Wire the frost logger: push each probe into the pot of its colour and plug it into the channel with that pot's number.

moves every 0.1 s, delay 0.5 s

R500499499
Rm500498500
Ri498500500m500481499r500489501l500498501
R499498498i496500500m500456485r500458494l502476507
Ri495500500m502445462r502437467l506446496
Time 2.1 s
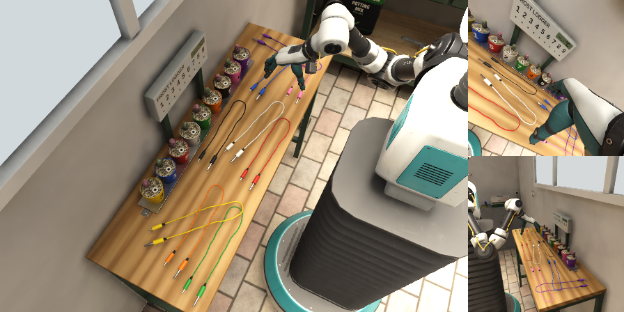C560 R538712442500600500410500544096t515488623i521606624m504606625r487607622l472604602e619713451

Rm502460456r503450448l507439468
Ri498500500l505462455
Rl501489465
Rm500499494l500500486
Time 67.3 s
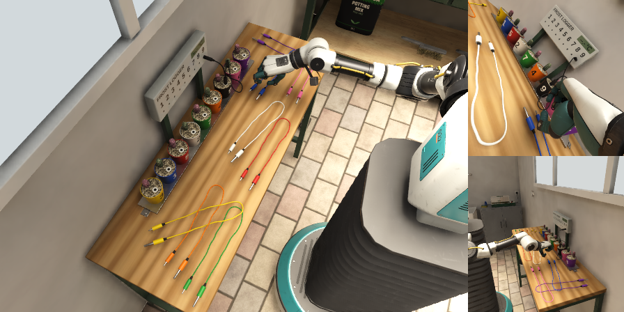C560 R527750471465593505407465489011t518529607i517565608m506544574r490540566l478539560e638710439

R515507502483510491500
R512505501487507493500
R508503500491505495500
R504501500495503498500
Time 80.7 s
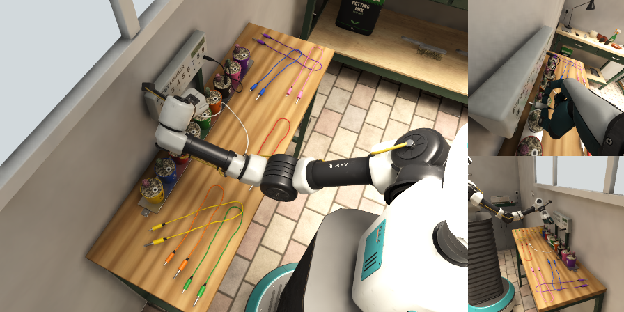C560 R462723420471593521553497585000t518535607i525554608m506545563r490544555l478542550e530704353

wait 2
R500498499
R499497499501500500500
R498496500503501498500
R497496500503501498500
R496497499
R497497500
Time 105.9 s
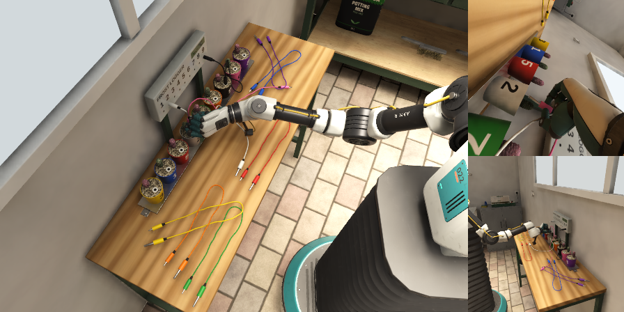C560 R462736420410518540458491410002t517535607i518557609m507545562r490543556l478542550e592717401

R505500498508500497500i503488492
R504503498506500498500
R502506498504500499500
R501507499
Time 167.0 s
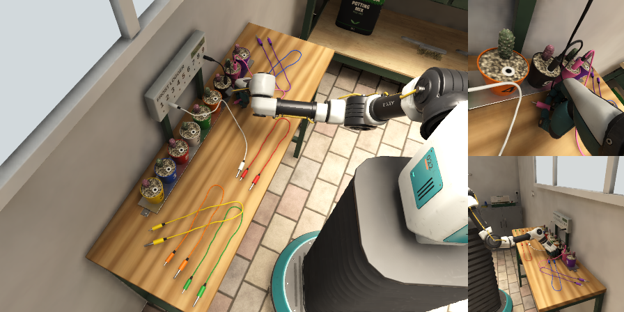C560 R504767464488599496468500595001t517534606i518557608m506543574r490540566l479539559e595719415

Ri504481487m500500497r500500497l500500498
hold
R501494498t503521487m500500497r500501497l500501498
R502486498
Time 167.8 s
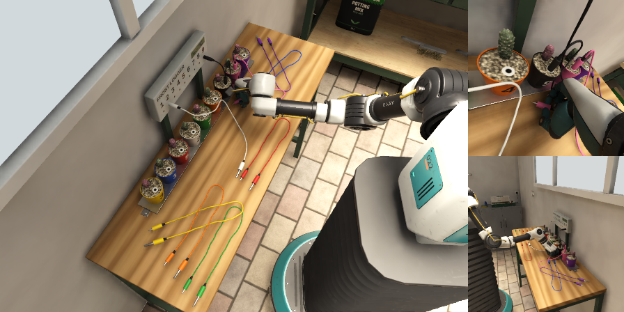C560 R504767464488599496468500595000t517535606i519555607m507543567r491540559l479540554e595719415

R516468478504508503500m500501499r500501499
R520463471505511504500
R519459466506514505500
R515456464507517506500
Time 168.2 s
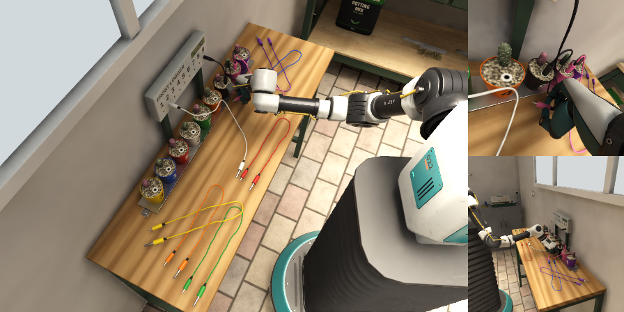C560 R506758463488599497469499595000t517536606i519555607m507544564r490541557l478541552e598718418

R505456465508519507500
R492457468508522508500
R476462474509523508500
R460469481509522507500
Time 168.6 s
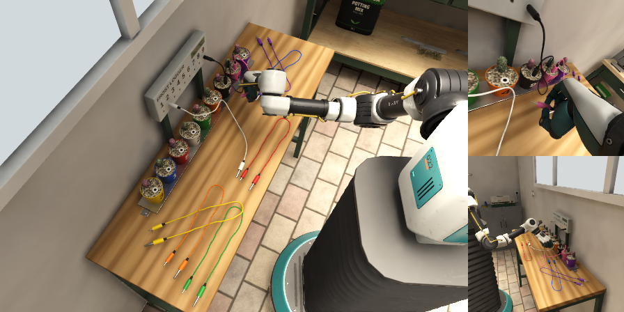C560 R513745453482598505483492598000t517536606i519555607m507545563r490542556l478541551e603722413

R450477489508519506500
R446483498507516506500
R449491507505510504500
R456497513502504502500
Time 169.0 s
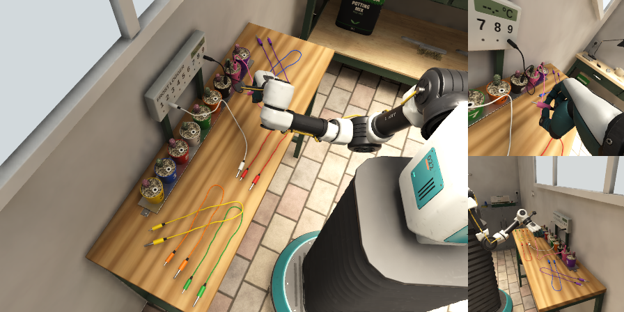C560 R513727441475594522513481597000t517536606i519555607m507545563r490542556l478541551e587726391

R465500515
R473501513500500501500
R483501508
hold
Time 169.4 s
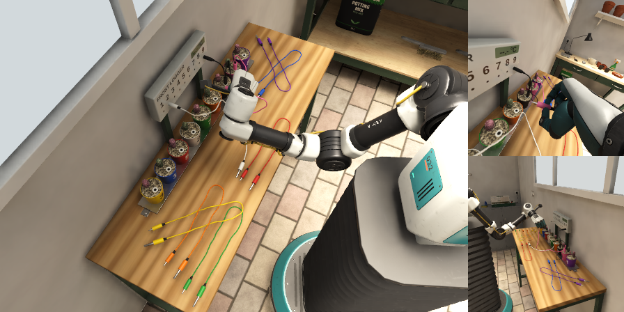C560 R489718439476588540541472587000t517536606i519555607m507545563r490542556l478541551e562716383

hold
hold
R501498499
hold
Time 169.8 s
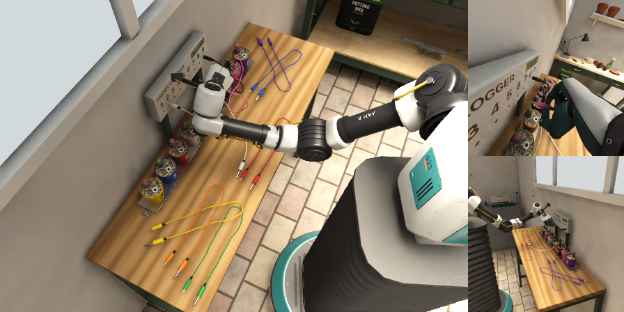C560 R477719445476588541542472586000t517536606i519555607m507545563r490542556l478541551e553707385

hold
R500499501500502501500
R498500504500504501500t503520488i504481488r500501500
R495499505501504501500t503519489i504482489
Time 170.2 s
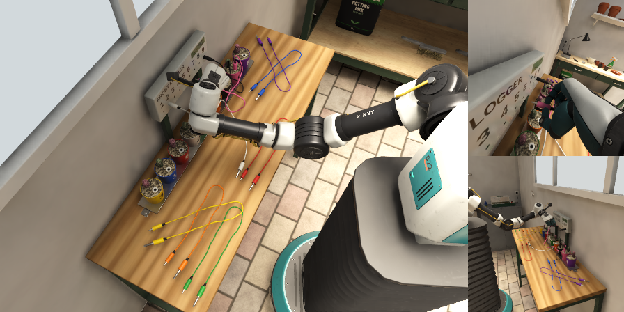C560 R477719445475588540542472586000t517536606i519555607m507545563r490542556l478541551e553707385

R493498504t503518489
R495498501i504483488
Rt503518490
hold
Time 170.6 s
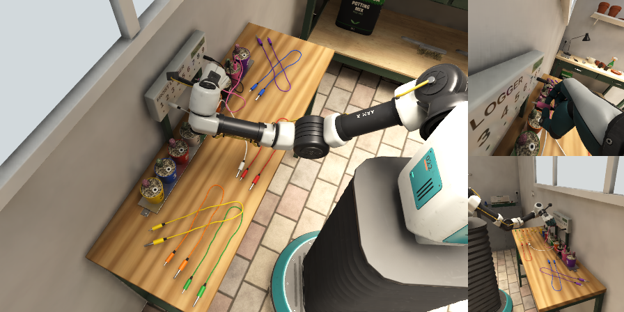C560 R476720446475588541544473586000t517536606i519555607m507545563r490542556l478541551e551706386

Rt503517490i504484489
hold
hold
R502498499t502517490
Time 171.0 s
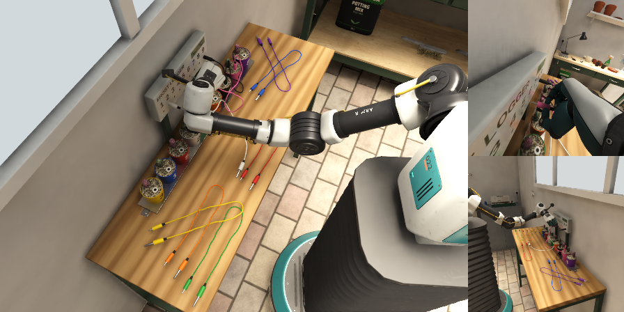C560 R474720447476587542546472584000t517535606i519555608m507545563r490543556l478541551e549703386

hold
hold
hold
R500498500499501500500t503520488i504481487
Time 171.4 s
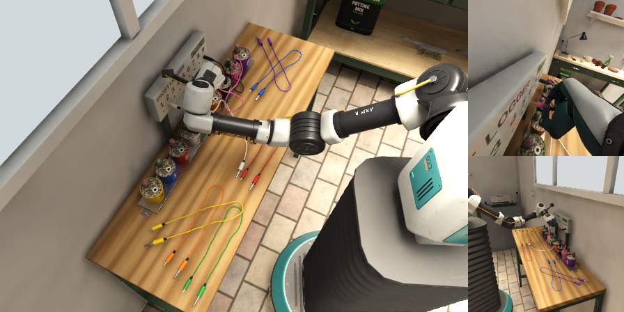C560 R474720447476588542546472584000t517535606i519555608m507545563r490543556l478541551e549703386

R499498500499501499500t503521487i504481486
R497497501
R497497501
R497497501
R498498500
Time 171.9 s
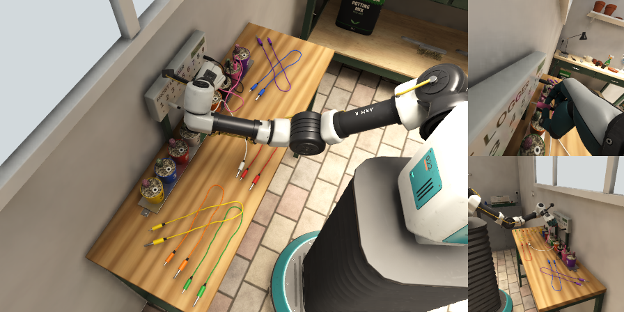C560 R474720447476588542546472584000t517535606i519555608m507545563r490543556l478541551e549703386

R499498500
hold
hold
hold
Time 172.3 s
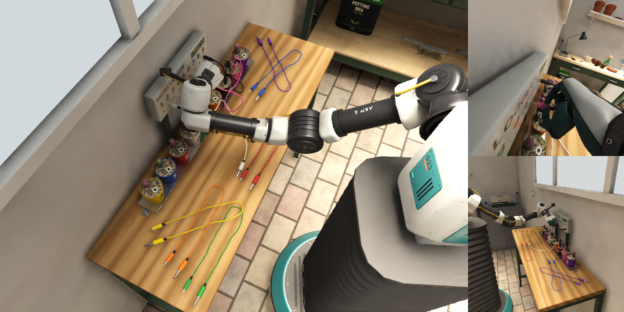C560 R472720448477588541547473584000t517535606i519555608m507545563r490543556l478541551e547701386

R499498499501502501500t505523485i505479484
R498498499501503501500t505524484i505478483
R497498499i505477482
R497498499t505524483
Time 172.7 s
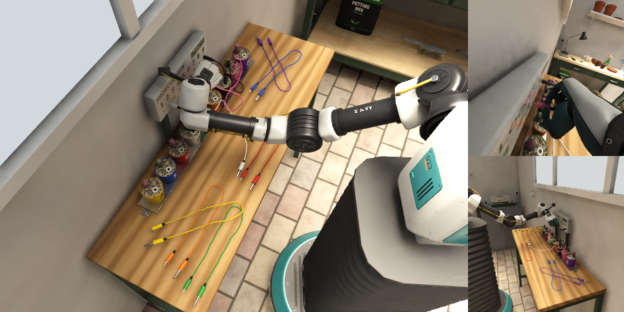C560 R472720448477588541547473584000t516536606i519555608m507545563r490543556l478541551e547701387

R496498500
R496498500
R496498500
R496498500
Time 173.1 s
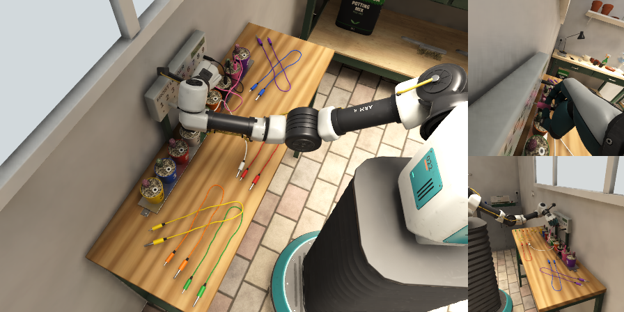C560 R471720448478588543549472583000t516536606i519555608m507545563r490543556l478541551e546699386

R494498500
R493499501
R492499502
R490499503
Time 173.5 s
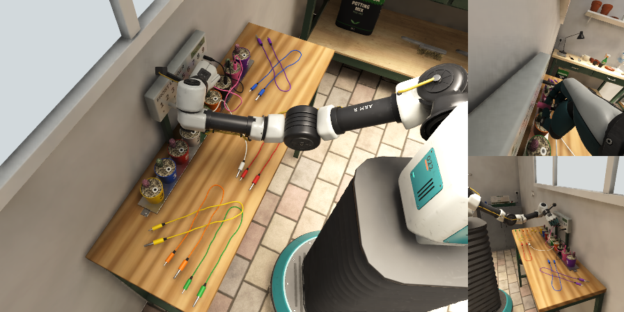C560 R470720449478588543549472582000t516536606i519555608m507545563r490543556l478541551e545697386

R489498503
R490499502
hold
hold
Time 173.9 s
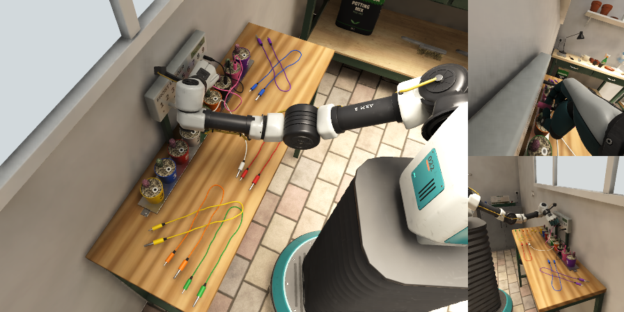C560 R469720449478588543549472582000t515536605i519555608m507545563r490543556l478541551e543696386

hold
R497499501500500500500t504513493i503487492
R500498500t501500500i500499500
R501499499500500500500t500498500i500502500
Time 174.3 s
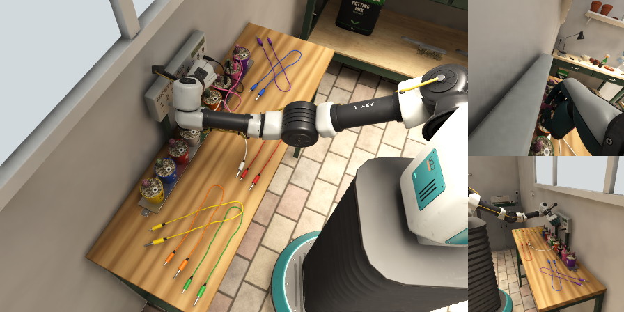C560 R468719450478587543550472582000t514537605i519556608m507545563r490543556l478541551e542693387

Rt500496500i500503500
Rt501492501i499508499m500499503r500499502l500499501
R502497499t503491502i499509499m500499507r500498504l500498505
R503491496t503497501i499506500m500498507r500499503
R503485494i500501500m500499507r500499506
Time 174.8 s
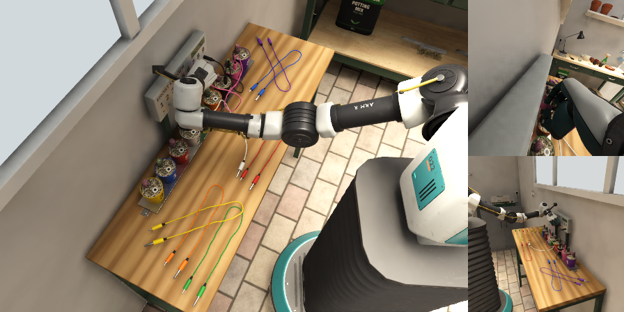C560 R468719449477587543550472582000t513536605i518557608m507545563r490543556l478541551e543695387

R504482491m500500505
R508482489t501501500r500499505l501500502
R518483485r500500502
R527485481500499500500r500500502
